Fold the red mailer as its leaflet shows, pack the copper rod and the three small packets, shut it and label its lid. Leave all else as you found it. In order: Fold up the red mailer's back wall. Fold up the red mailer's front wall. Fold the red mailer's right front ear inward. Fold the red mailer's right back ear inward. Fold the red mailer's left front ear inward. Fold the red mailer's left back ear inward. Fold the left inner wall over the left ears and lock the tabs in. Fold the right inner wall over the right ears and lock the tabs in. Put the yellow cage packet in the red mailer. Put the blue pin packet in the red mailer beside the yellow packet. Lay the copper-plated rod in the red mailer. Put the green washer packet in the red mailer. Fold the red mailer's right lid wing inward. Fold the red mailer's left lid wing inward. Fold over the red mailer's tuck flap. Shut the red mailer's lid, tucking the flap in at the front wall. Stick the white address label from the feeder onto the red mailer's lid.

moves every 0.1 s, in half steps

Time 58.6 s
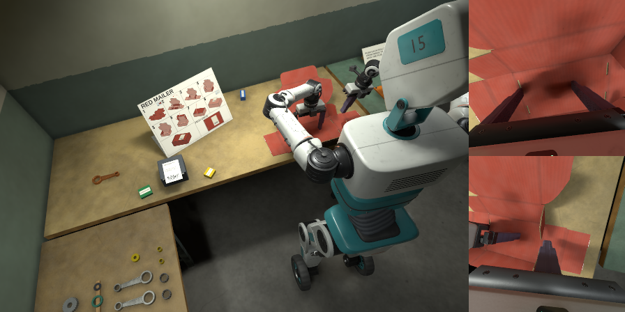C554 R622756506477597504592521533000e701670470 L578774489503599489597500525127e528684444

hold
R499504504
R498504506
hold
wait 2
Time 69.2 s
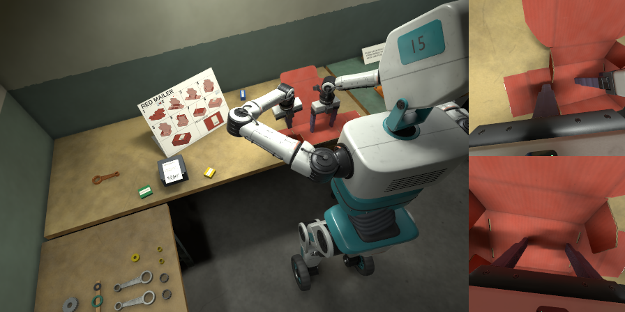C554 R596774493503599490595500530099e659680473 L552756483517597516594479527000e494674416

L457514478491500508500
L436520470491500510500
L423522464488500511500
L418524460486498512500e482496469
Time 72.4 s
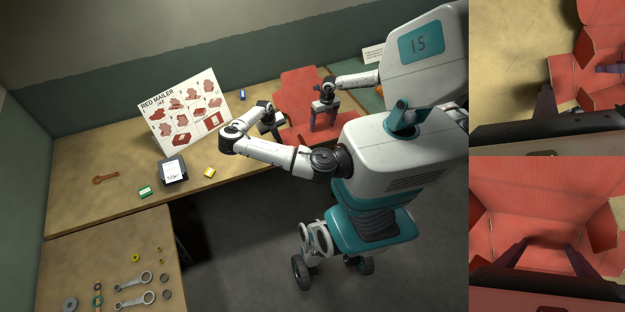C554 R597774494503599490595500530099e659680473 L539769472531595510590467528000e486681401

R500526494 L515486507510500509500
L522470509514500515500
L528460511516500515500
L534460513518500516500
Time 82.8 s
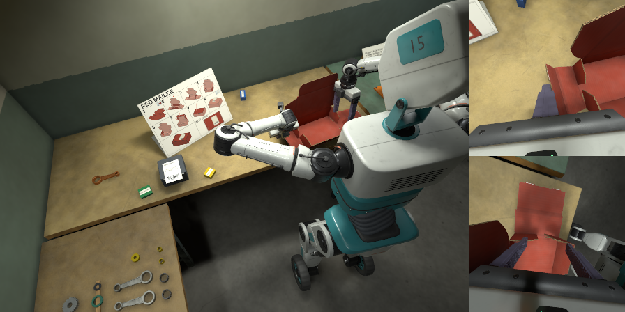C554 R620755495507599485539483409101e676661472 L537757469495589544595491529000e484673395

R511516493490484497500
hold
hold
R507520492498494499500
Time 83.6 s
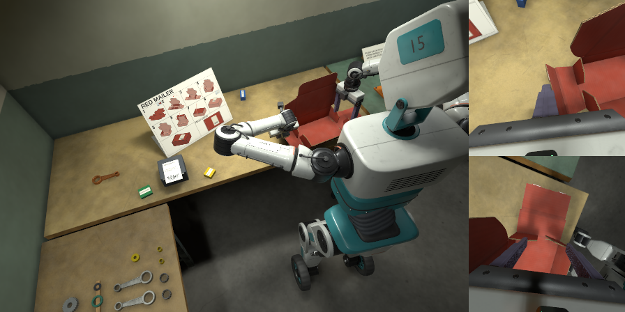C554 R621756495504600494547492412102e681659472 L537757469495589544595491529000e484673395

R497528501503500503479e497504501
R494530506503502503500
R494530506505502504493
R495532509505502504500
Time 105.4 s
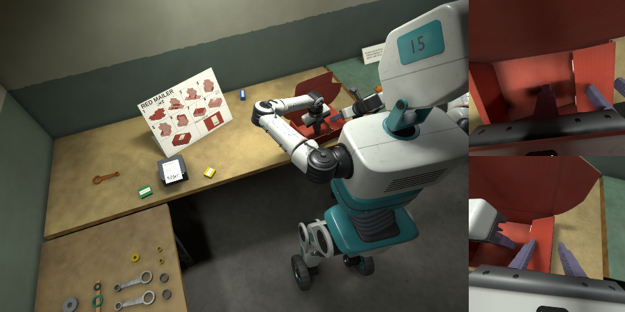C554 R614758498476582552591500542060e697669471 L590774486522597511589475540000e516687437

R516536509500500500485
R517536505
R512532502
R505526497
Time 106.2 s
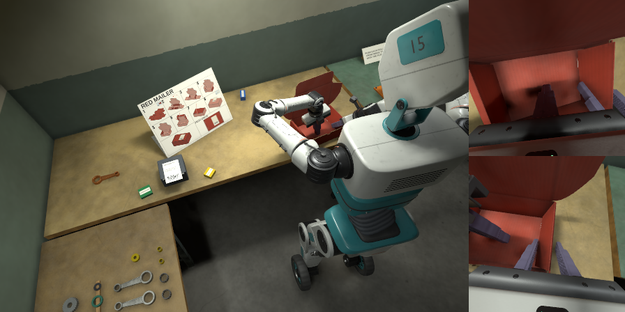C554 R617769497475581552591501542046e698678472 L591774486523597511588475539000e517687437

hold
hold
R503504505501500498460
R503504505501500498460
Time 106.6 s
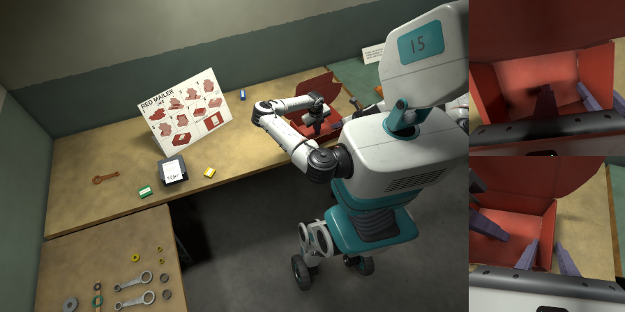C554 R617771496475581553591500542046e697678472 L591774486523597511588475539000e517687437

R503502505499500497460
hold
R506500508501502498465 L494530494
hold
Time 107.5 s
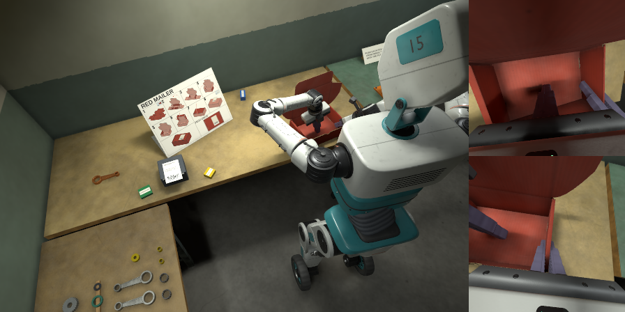C554 R617771497476582552591500542008e698678472 L590769488525596513588472539000e515686437

R502498501 L511414531511500491500
R504498501 L528416532509498492500
R501498503 L544428533506498495500
R501498503 L558442535
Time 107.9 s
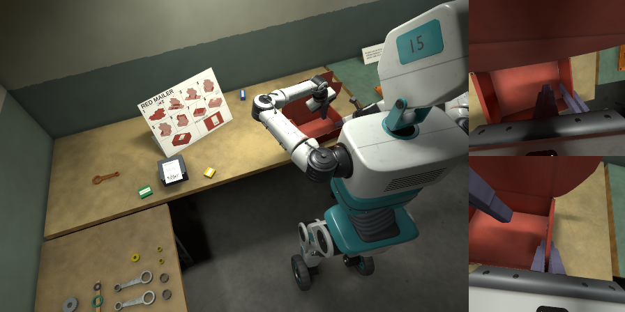C554 R618771497477582552591499541008e698677472 L596754494529594519586466538000e517679438

L565458539
L569486542
L565514541
L546532529
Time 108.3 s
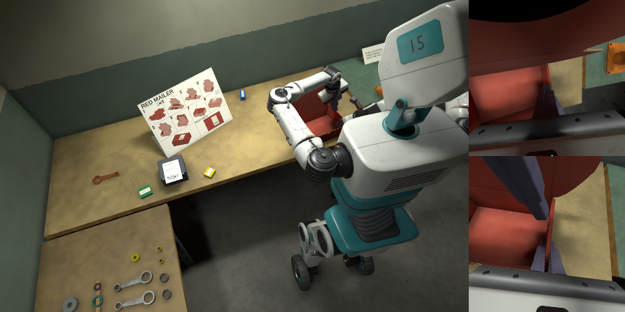C554 R618771497477582552591499541008e698677472 L612751504529594518586466538000e532679445

L524536516
L508536507e511510504
L500534500e504508501
L496534499e500518500
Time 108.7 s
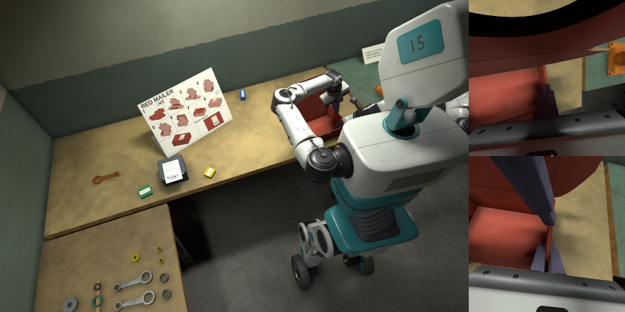C554 R618771497477582552591500541008e698678471 L614755505530593519586464538000e536681446

L494542498e504520501
L494544498
hold
hold
R496496499500498500509 L492546498
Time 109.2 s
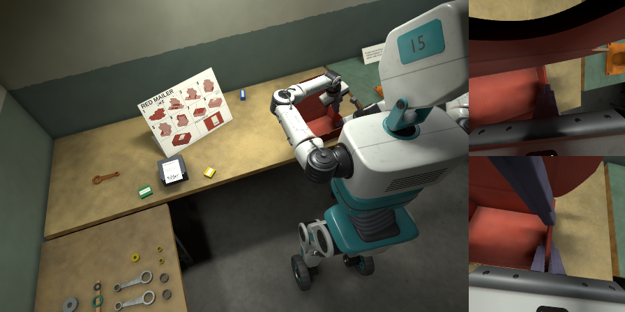C554 R618771497476582552591500541008e698678471 L614755505532593520585463537000e535682446

L492548498
L492548498498500508500
R496496499500500500509
hold
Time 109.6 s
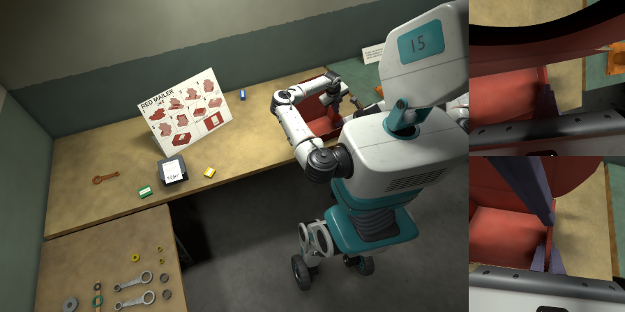C554 R618771497476582552591500541010e698678471 L614756505532593519585463537000e535682446

hold
hold
R496498499500500500520 L492524498
L489506496497500510500
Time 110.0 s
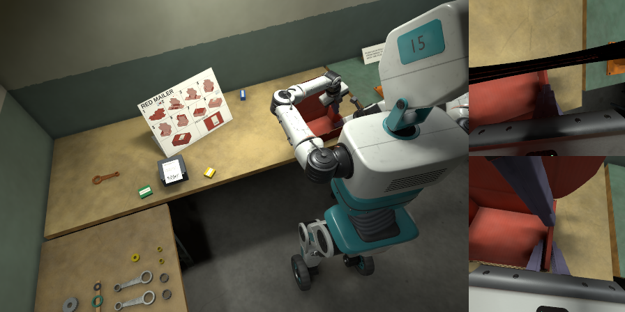C554 R618771497476582552591500542029e698678471 L614756505531593519585464537000e535682446

L482484490496500511500
L476460484497498510500
L458452468495498511500
R500496500 L438460451491500514500
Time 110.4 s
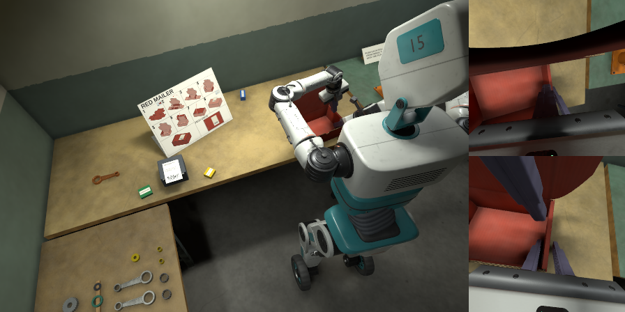C554 R618770497476582552591500541030e698677471 L608749501524596516588472539000e532676445

R503480497496500499500 L425468443491500514500
R504460493493500496500 L419470437490500514500
R503440490491500495500 L418470433487500515500
R505428489487500494500e506432487 L418470435488500517500
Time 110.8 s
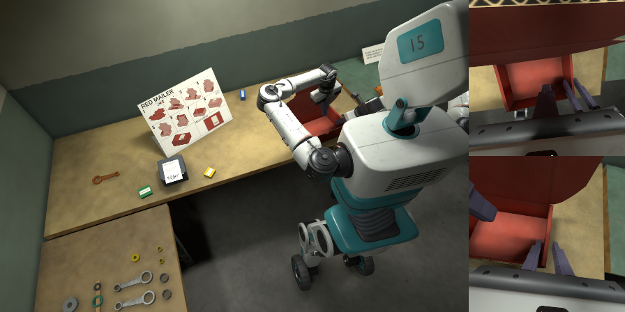C554 R618762496478584549591500542030e700670470 L591742488514599509590484541000e520669439

R512424489483500493500 L418472435488500517500
R515424492478500489500 L420472435489500515500
R521426498471500485500 L430476443490500514500e461476465
R527430500465500485500 L445482456491500510500e473480473
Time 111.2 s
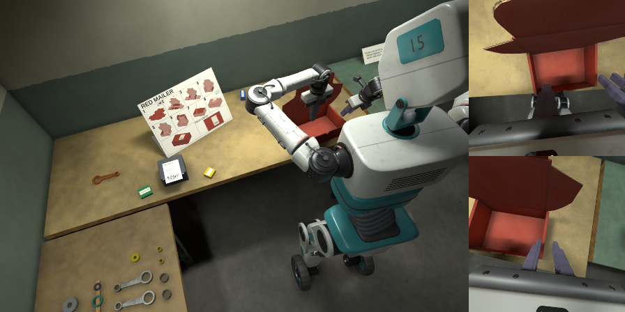C554 R622745494485593535591499542030e702656466 L575736474503600503591496542000e510664431

R527440500467500486500 L470490476494500506500
R521454498473500487500 L490496493
R511476497485500493500
hold
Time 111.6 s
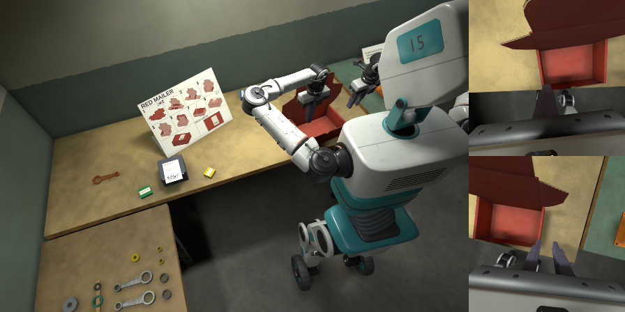C554 R626735494492598516591500542030e702652464 L571735471500600500591500542000e508662429

hold
hold
hold
hold
R501500498498500499500
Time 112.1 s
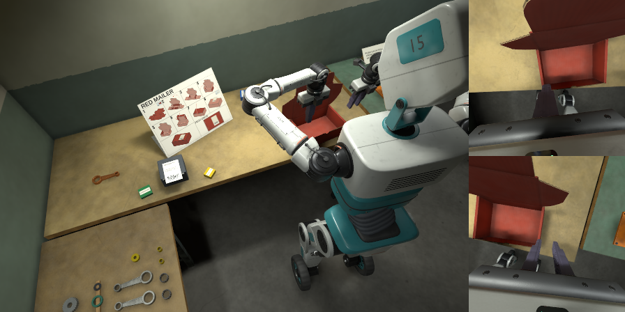C554 R626735494493598516591500542030e702652465 L571735471500600500591500542000e509662429

L501500498
R501500498
hold
hold
hold
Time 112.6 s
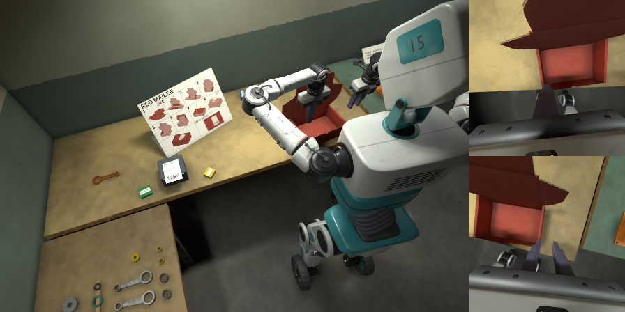C554 R626735494493599515591500542030e702652465 L571735471500600500591500542000e509662429

R515502484500504500500 L473504494501484503500
R537506463500510500500 L442508486503468505500
R552510447498514499500 L419510479506454508500
R561514437496516499500e556498469 L405512475507446511500
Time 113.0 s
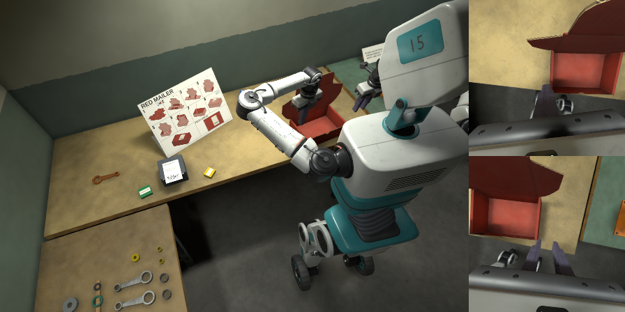C554 R633736487494599515593500536030e709652461 L560736468496600502580502560000e502662423

R569516433496518499500e559500464 L398512472505444510500
R566514435496518499500 L396512472505442510500
R555512444496516499500 L396514472507442513500
R543510457497512497500 L398514472507444513500e465506439
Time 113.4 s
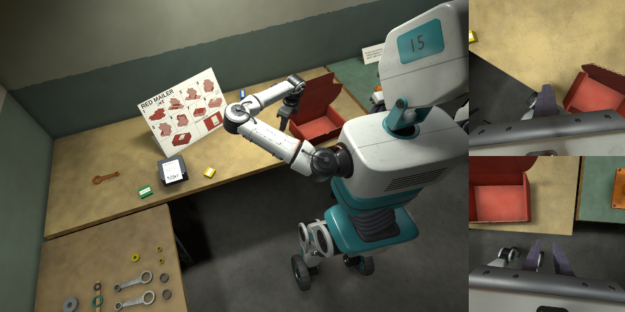C554 R647739473496599514597501524030e722654454 L537739462487599504547503588000e491664409

R524506476499506497500 L398514470505444510500
L396512470505442510500
R500500500 L396514470503442511500
L398512470500444513540
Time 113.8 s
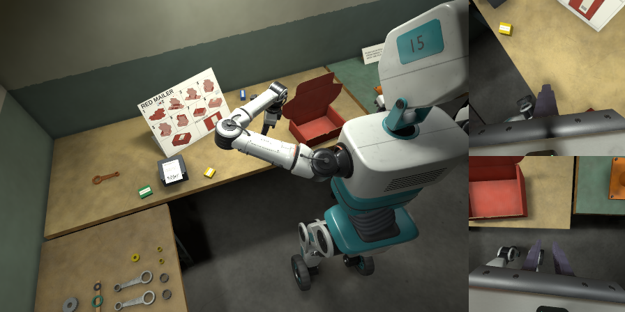C554 R650740470497599514598500521030e725655452 L515742456479598500505501600000e485668395

L399512469496444513540
L399512467494444513540e492504472
L400514465492444512540
L399512467494442513540
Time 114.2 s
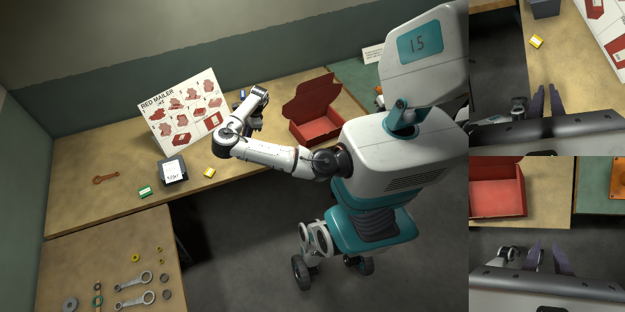C554 R650740470497599514598500521030e724655452 L495744449474596488467503595014e483670389

L402512465495442511540
L402512465495444511524
L402512465492444512500
L406514467492446512500
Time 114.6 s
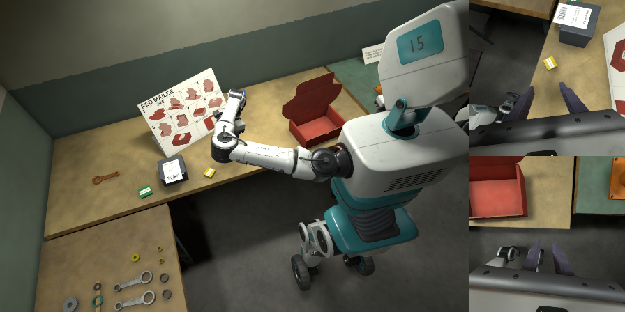C554 R650740470497599514598500521030e724655452 L471747441476592470426503567067e482672387

L421520471495454511500
L438528477498466508500
L464534482498482506500
L485532489e501502504
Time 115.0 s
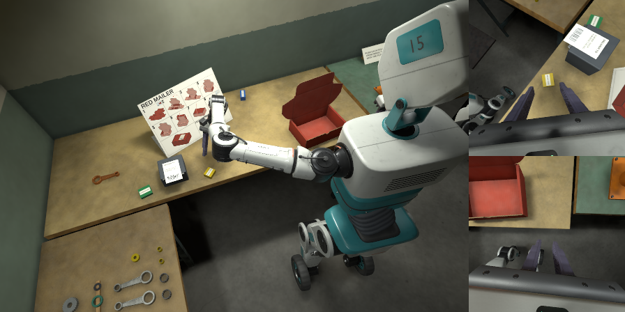C554 R650740470497599514598500521030e724655452 L458752435481590461411501545067e482675390

L495520496
L498508499502500501500
hold
hold
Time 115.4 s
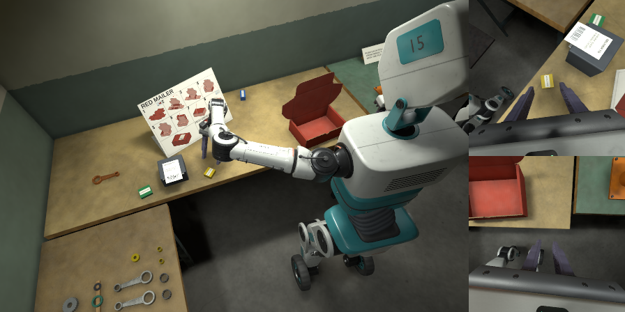C554 R650740470497599514598500521030e724655452 L456756434480590461410500544067e482675390

hold
L498518493500502500500
L495536488
L493548483500502500500
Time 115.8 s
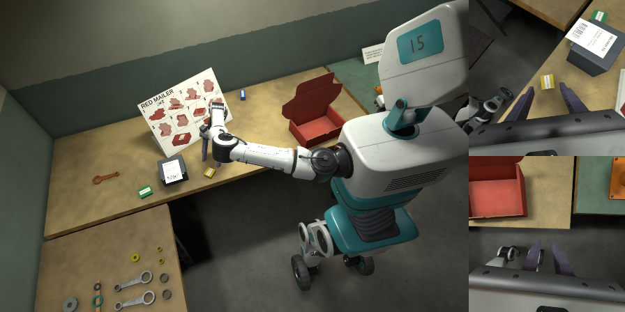C554 R650740470497599514598500521030e724655452 L456761433480590461411500545067e482676389

L491550481500502500500
L491548481
L491542482
L493532487
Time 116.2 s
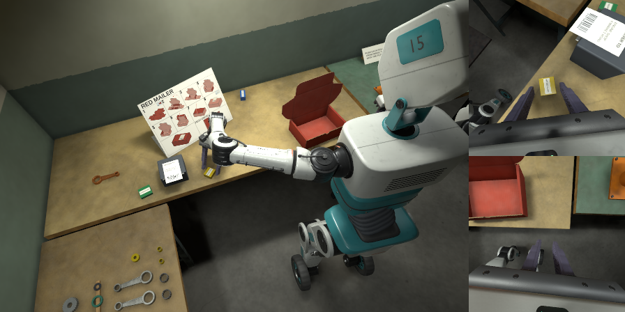C554 R650740470497599514598500521030e724655452 L454771429480590461411500546067e482679388

L497520491
L497508495
hold
hold
L499500502500500500496
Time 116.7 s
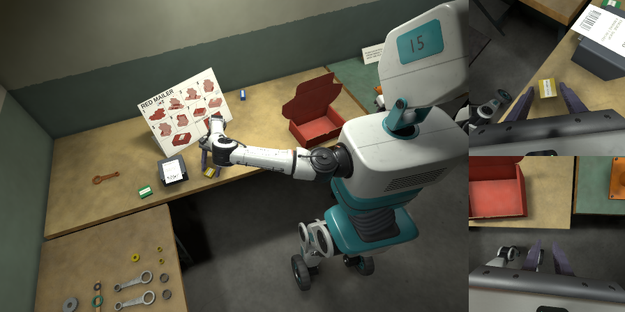C554 R650740470497599514598500521030e724655452 L453773428480590461411500546067e482680388

hold
hold
hold
L500500500500500500496
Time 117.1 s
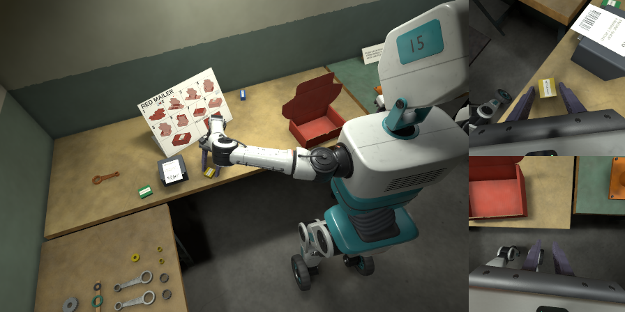C554 R650740470497599514598500521030e724655452 L453773428480590461411500546063e482680388

L500500500500500500496
L500500500500500500496
L500500500500500500496
L500500500500500500496
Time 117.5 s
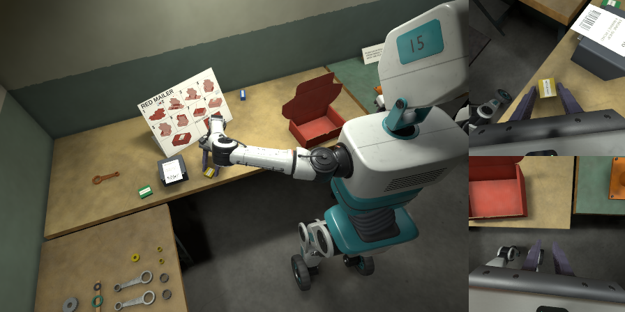C554 R650740470497599514598500521030e724655452 L453773428480590461411500546055e482680388

L500500500500500500496
L500500500500500500496
L500500500500500500496
L500500500500500500496
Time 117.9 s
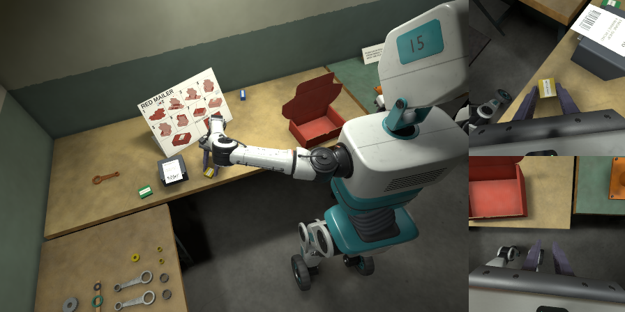C554 R650740470497599514598500521030e724655452 L453773428480590461411500546047e482680388

L500500500500500500496
L500500500500500500496
L500500500500500500496
L500500500500500500496
hold
L500500500500500500496
hold
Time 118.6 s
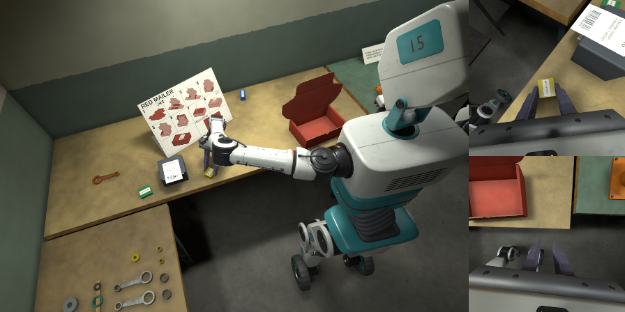C554 R650740470497599514598500521030e724655452 L453773428480590461411500546040e482680388

L500500500500500500505
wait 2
L501490503
L505474506
L506454508
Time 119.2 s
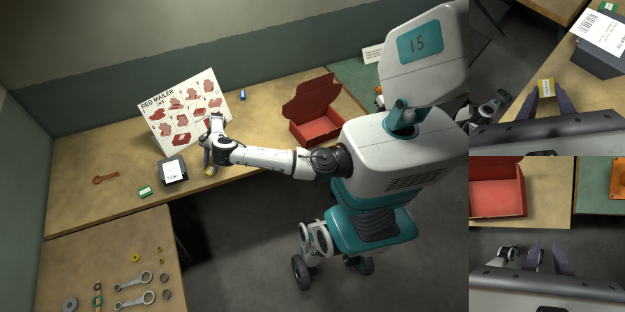C554 R650740470497599514598500521030e724655452 L454769429480590461411500546040e482679387

L507438511
L512422514500506500500
L522412517498516499500
L541416515498534499500
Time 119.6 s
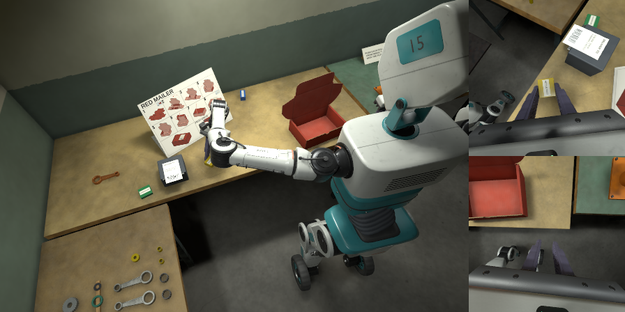C554 R650740470497599514598500521030e724655452 L458752432476590463416500554040e481675384

L558428514498554499500e497478468
L569434515500566500500
L575436515498570499500
L579438516498572499500
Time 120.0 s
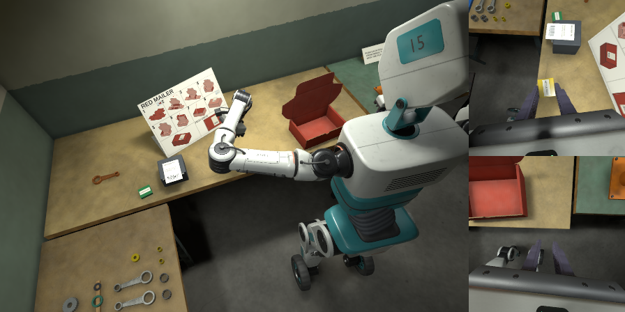C554 R650740470497599514598500521030e724655452 L473737435461590480453499588040e481672377

L580440519498574499500
L580440519499574497500
L583438517499574497500
L585438518498574499500
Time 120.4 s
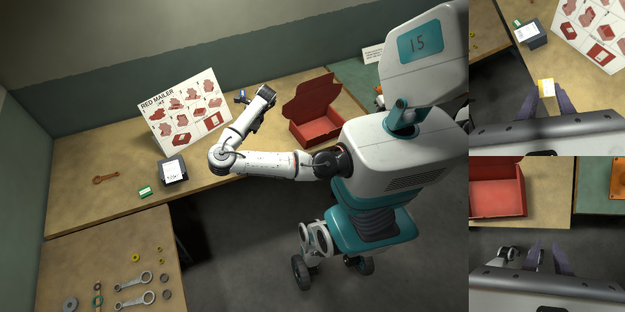C554 R650740470497599514598500521030e724655452 L489725439456590501500499600040e481671374

L586440518498574499500
L588440519499574497500e504472499
L588438519499574497500e506470502
L591438518499574497500
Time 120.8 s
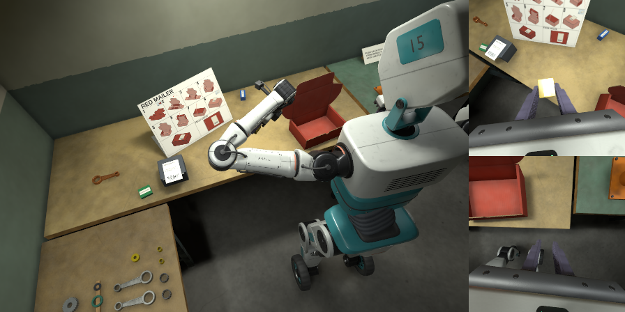C554 R650740470497599514598500521030e724655452 L510710443464590526559500581040e481666374

L591438518499574497500
L593438518499576497500
L591440516498574499500
L580446512501564498500
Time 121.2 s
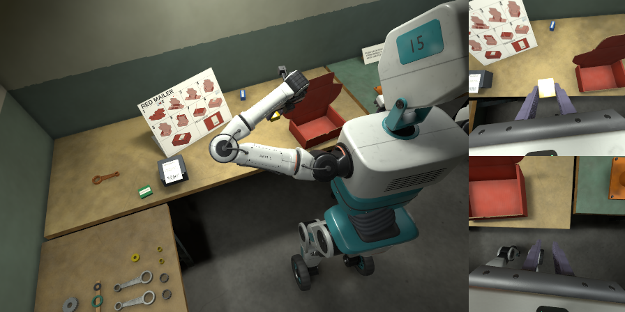C554 R650740470497599514598500521030e724655452 L529696446482590540593501538040e483660376

L564458509501550498500
L536476505501528498500
hold
hold
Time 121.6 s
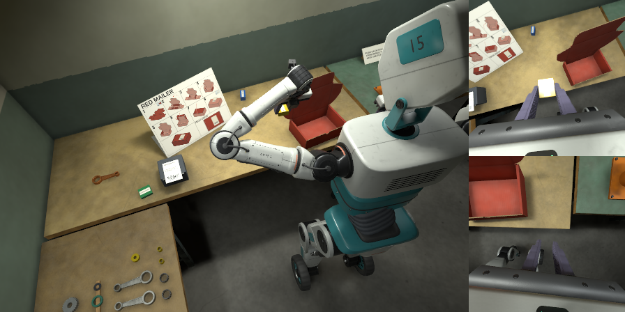C554 R650740470497599514598500521030e724655452 L535692447491590543598500521040e484658378

hold
L502500501
B501500499
B509500491
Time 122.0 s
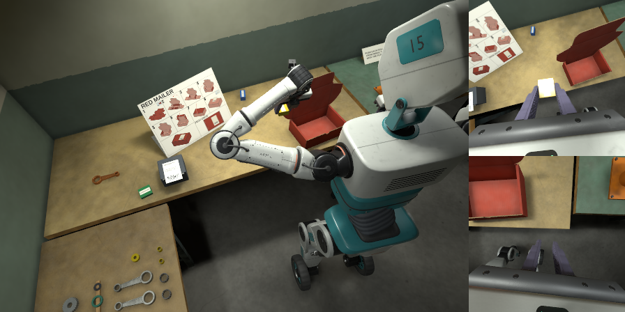C554 R650740470497599514598500521030e724655452 L536692447491590543598500521040e484658378

B524499477
L500502506 B539499462
R503504505 B549498452
B552498450
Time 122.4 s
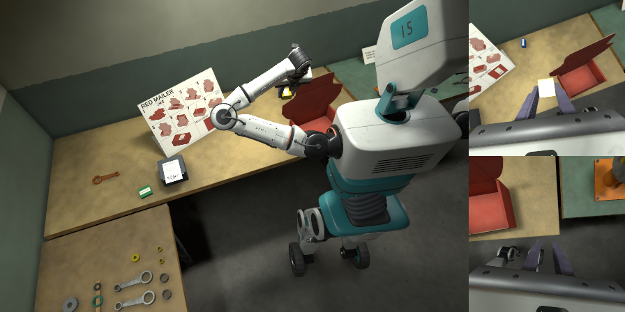C554 R659740483499599514600500509030e730655455 L543692475496590544600500509040e483658407

B546498456
B534499467
R498498498 B518499482
hold
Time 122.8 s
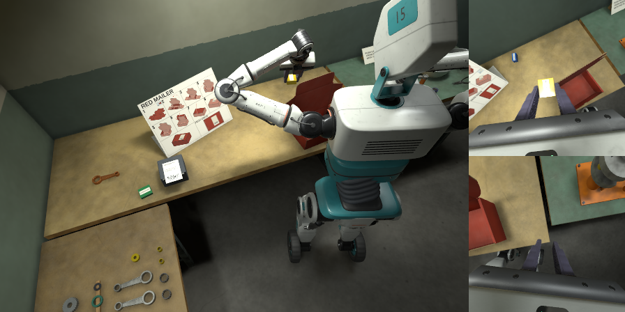C554 R667740493500599514600500500030e735655459 L550693494500590543600500501040e485657437

hold
L498498496
R500500502
hold
